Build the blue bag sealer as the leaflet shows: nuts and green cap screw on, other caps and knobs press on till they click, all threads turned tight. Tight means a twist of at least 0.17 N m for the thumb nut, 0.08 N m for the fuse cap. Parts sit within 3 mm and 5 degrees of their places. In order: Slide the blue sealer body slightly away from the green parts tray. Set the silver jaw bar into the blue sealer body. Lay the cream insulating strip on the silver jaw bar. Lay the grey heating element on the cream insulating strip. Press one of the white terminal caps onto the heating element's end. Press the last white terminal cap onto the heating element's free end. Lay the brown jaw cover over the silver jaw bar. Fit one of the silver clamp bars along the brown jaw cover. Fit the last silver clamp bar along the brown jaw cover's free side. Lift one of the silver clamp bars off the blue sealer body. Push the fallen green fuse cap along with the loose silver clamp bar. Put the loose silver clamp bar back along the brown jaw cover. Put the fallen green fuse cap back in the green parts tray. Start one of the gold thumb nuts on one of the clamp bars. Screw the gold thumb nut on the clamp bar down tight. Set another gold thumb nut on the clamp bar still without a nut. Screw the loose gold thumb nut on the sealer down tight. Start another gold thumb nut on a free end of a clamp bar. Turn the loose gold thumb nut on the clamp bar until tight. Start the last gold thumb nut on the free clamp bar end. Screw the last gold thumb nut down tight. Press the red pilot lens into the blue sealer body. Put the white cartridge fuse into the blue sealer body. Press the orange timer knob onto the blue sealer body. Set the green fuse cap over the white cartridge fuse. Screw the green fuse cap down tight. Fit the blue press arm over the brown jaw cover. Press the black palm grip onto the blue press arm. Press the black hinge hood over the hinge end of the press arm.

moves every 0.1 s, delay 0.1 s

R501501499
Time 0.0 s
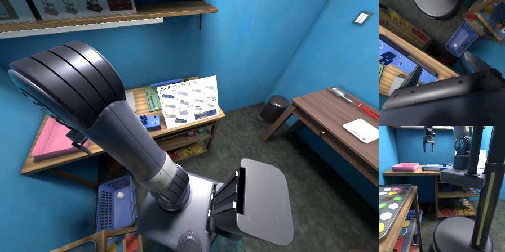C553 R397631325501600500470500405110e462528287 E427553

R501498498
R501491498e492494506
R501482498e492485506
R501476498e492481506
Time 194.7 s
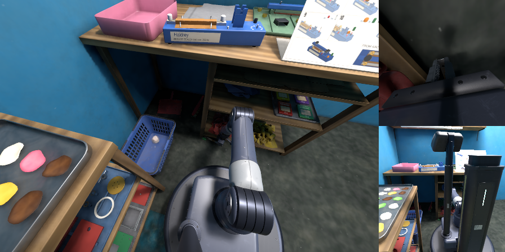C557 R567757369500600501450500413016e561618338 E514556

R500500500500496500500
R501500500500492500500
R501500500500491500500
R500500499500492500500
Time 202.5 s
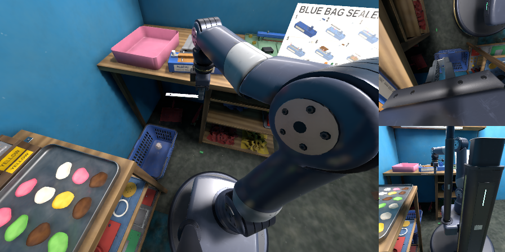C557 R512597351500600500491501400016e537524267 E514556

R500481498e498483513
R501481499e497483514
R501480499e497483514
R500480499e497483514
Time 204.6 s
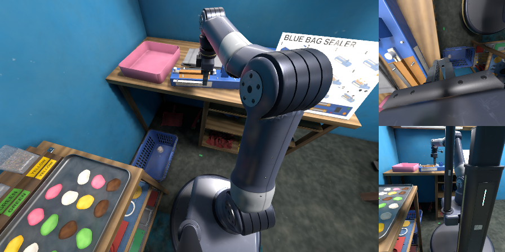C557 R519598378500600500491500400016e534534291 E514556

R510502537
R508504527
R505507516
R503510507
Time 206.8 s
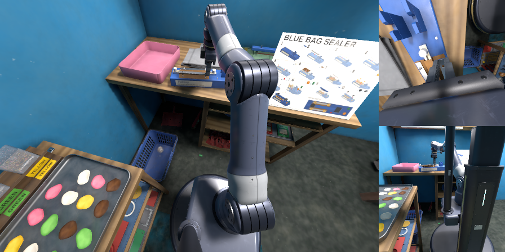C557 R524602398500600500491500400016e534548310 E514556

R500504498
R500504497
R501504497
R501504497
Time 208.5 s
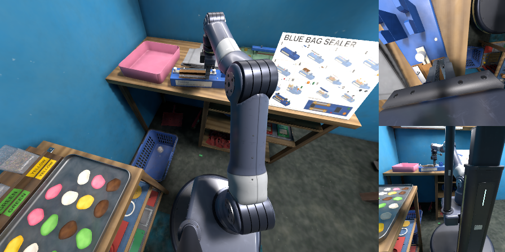C557 R524607398500600500492500400017e534548310 E514556

hold
hold
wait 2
R501488496
R500477494500503500500
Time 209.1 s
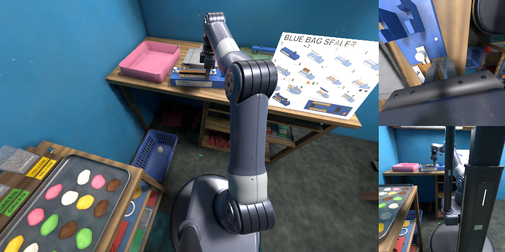C557 R524605398500600500492500400022e534548310 E514556

R499474488500515500500
R498480481500529500500
R497489475500539500500
R496496471500545500500
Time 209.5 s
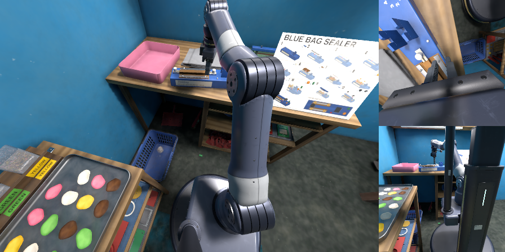C557 R523596392500600500456500410022e534543304 E514556

R495500471500547501500
R496501471501546501500
R496502471500546500500
R496502471500547500500
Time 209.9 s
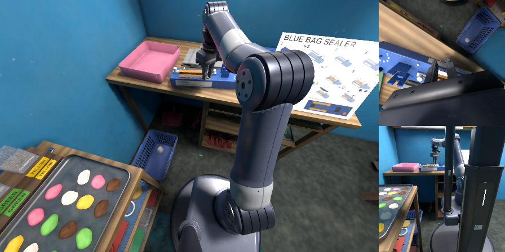C557 R521596380500600500409500459022e535535292 E514556

R496502471500547501500
R496501471500546501500
R496501471500546501500
R496502471500547500500
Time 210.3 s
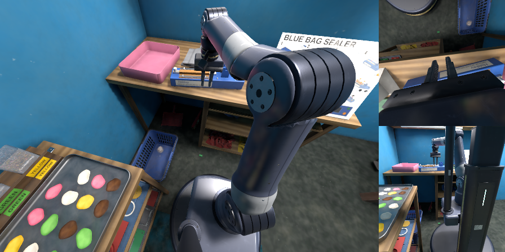C557 R519597368500600500404500527022e536529281 E514556

R496501471499547500500
R495501471499547501500
R496501471500547501500
R496502472500546500500
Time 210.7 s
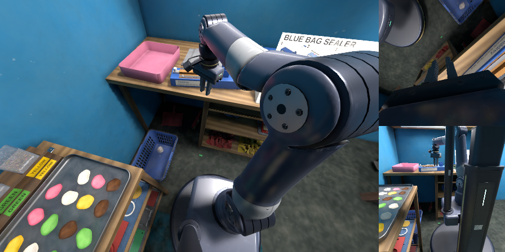C557 R517598356500600500444500583022e537526270 E514556

R496502474500542500500
R497501478500536500500
R498500487500521500500
R499501495500507500500
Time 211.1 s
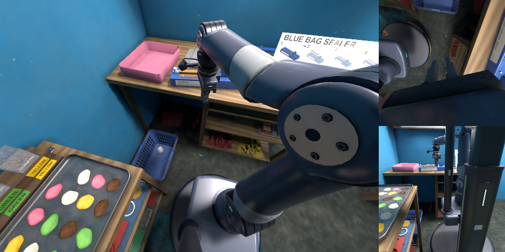C556 R516598348501600500491500600022e538524263 E514556

hold
hold
hold
R501503499
R501507498e497509514
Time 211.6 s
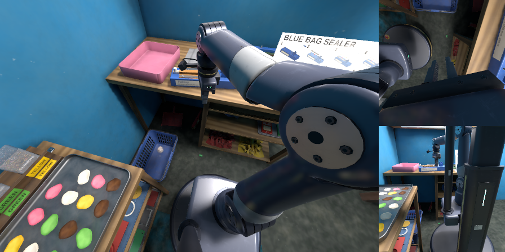C556 R516598347501600500491500600022e538524263 E514556

R500513498e497516514
R500517498e497522514
R500521499e497524515
R500525499e497524515
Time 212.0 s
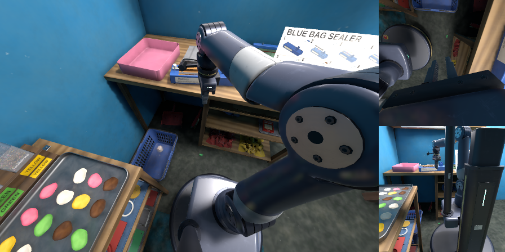C556 R516598347501600500491500600022e538524264 E514556

R500527499e497523515
R501524498e497523514
R501521498e498524514
R500520499e498524513
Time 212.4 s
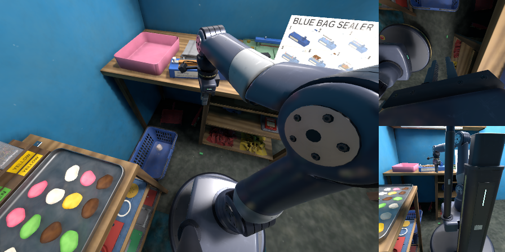C556 R516600348501600500491500600022e538524264 E514556

R500521499e497524514
R500520499e498523513
R500521498e498523513
R500520498e498523513
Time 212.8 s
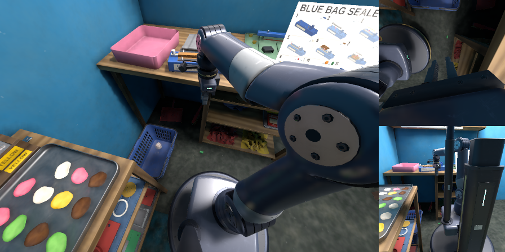C556 R516600348501600500491500600022e538524264 E514556

R500521499e498523513
R500520499e498523513
R501521499e498523513
R500521499e498523513
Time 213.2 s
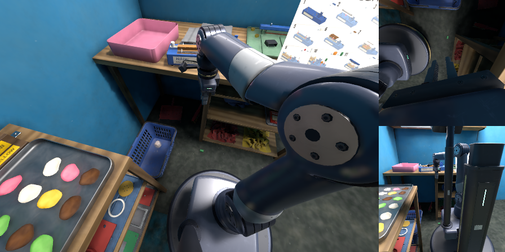C556 R516600348501600500491500600022e538524265 E514556

R500521499e498523513
R500520498e498523512
R501521498e498523512
R500521499e498523512
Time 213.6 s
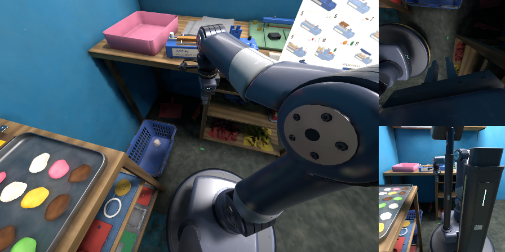C556 R516600348501600500491500600022e538524265 E514556

R500520499e498523513
R500521499e498523512
R500520499e498523512
R500516499e498523511
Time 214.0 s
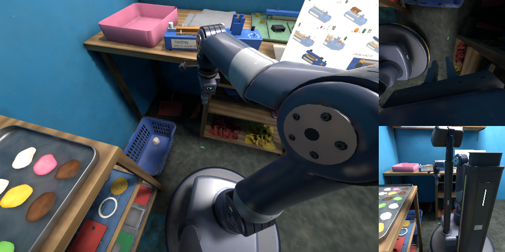C556 R516600348501600500491500600022e538524265 E514556

R500510499e498518511
R500505499e498510511
hold
hold
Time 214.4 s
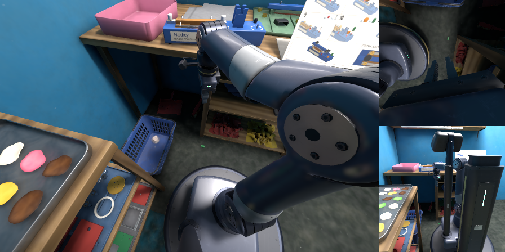C557 R516598348501600500491500600022e538524265 E514556

R502515499500502500519
R503530499500504500500
R504542499500506500500
R505550499500507500500
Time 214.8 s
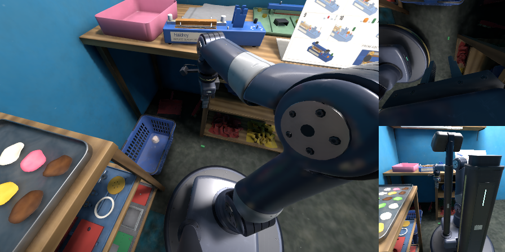C556 R517609348501600500497500600041e538525267 E514556

R506557499500508500500
R506561499501509501500
R506564499501509500500
R507563500501509500500
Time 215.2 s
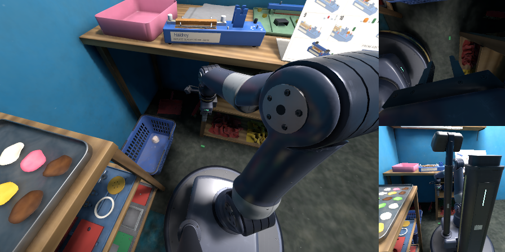C556 R519635348500600500510500600041e536528277 E514556

R507563501501509503500
R508563501502509507500
R509562502503509510500
R509562503503508513500
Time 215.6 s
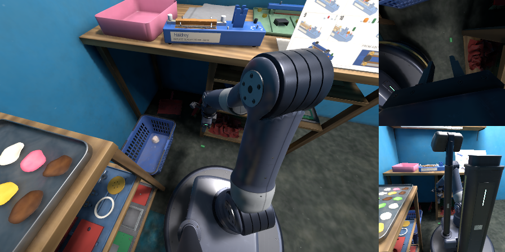C557 R523662349492600502523500597041e535535294 E514556

R510559505503506514500
R511555505504504514500
R512553506505502514500
R513552506505501514500
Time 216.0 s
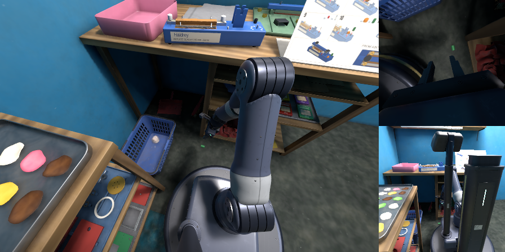C557 R527686351472596508530501595041e543550314 E514556

R514553507505500514500
R513555507506500515500
R512556508506500515500
R511557508506499515500
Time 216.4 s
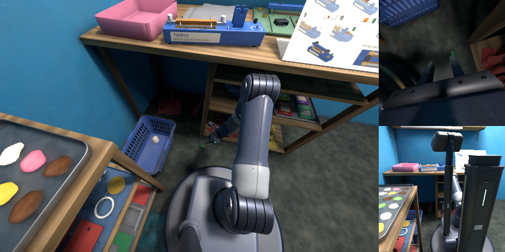C557 R533710354452587514531501595041e558574330 E514556

R508558508505499515500
R505556508505500514500
R502550508504500512500
R500545508504500509500
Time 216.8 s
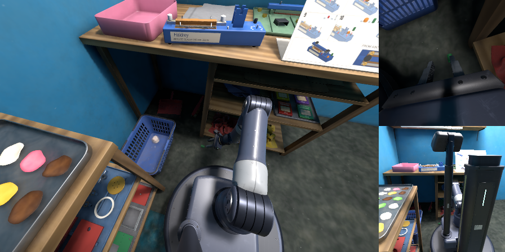C557 R535733358435574519530501595041e570605336 E514556

R498538507502500505500
R498532506
R498524505
R498518503
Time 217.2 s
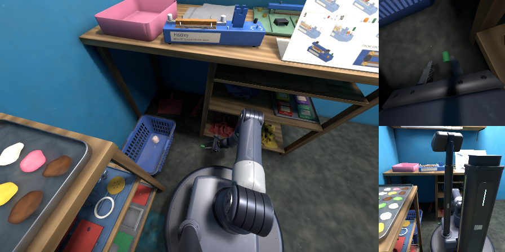C557 R535748360432570520530501595041e570621336 E514556

R499509501
hold
R500500500
hold
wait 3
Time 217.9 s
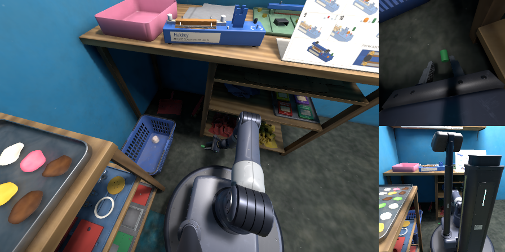C557 R534750361432571521530501595041e570624336 E514556

R499500500
hold
hold
R500500500
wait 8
R497505502501502500500
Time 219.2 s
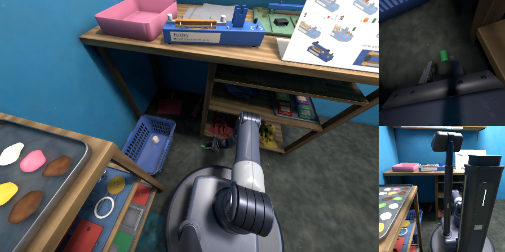C557 R534750361432571521530501595041e570624336 E514556

R494510505501504500500
R492512505500503500500
R491512504500502500500
R491511503
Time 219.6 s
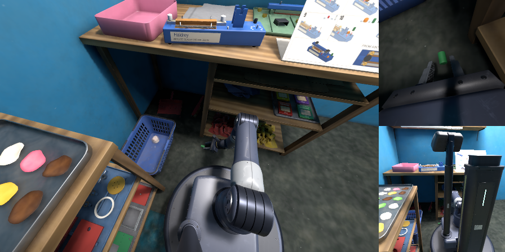C557 R532754363433571523534500594041e567628336 E514556

R490511503
R491509503
R493507501
R496504500
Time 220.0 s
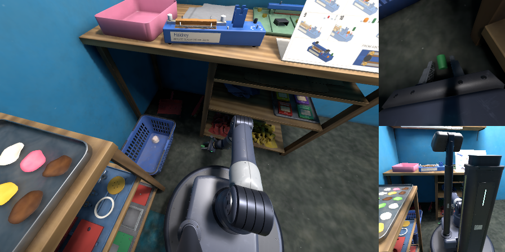C557 R528758365433571524534500594041e563632336 E514556

hold
hold
hold
R500500500500500500460
hold
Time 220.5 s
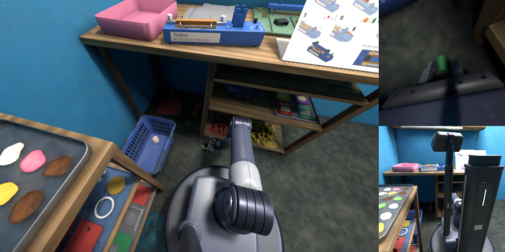C557 R528759365434571524534500594040e563633336 E514556

hold
hold
hold
hold
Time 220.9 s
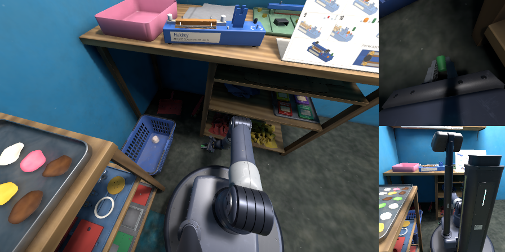C557 R528759365434571524534500594022e563633336 E514556

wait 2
R500490499
R500479498
R499467497
R498460494500500500500
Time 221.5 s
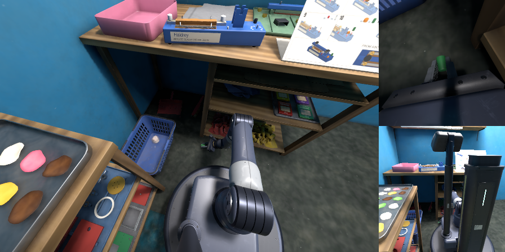C557 R528751364434571524534500594022e563624337 E514556

R498453490498500495500
R497450484496500489500
R496449480496498486500
R496450477497495484500
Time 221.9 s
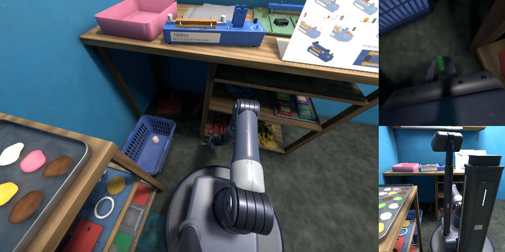C557 R527729358444580521534499594022e558597337 E514556

R497450477498493483500
R497449477499492483500
R497450479498492484500
R497451482498492484500
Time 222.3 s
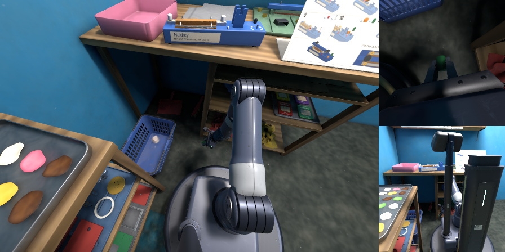C557 R526707349464592513522495597022e546568328 E514556

R498454485498492485500
R498457488497492487500
R498458490497493488500
R499458492497493487500
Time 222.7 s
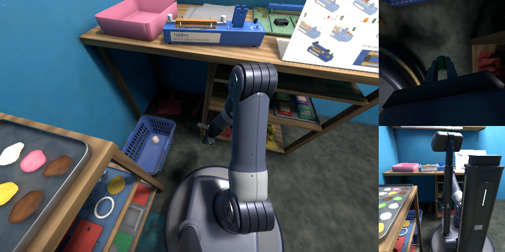C557 R525687344481598507510495599022e537548312 E514556

R500456492496492487500
R501455493496492487500
R500458494497493490500
R499464495498495495500
